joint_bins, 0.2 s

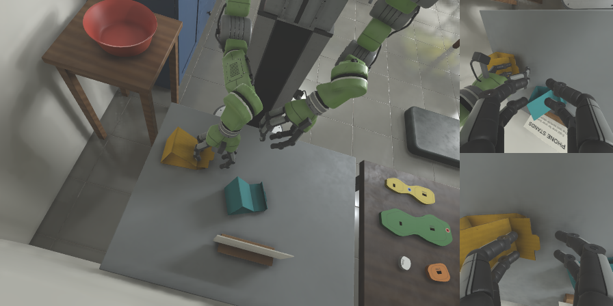R joints -15 -28 57 78 32 -125 -36, 446 -149 39, 16 -15 -98, -2 99 -16, 60, tips 19 -38 147, 18 38 147, -18 38 147, -18 -38 147. L joints -21 -38 49 112 57 -114 -20, 382 -6 144, 31 -47 -82, -1 87 -50, 28, tips 19 22 147, 18 -22 147, -18 -22 147, -18 22 147. Torso joints 721. Base. Camera 789 -137 776, -45 5 -89, -23 96 17

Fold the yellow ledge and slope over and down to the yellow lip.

132 126 128 131 129 129 120 122 128 128 128 128 128 128 128 128 128 128 128 128 128 128 128 128 128 128 128 58 128 128 128 128 128 128 128 128 128 128 128 128 128 128 128 128
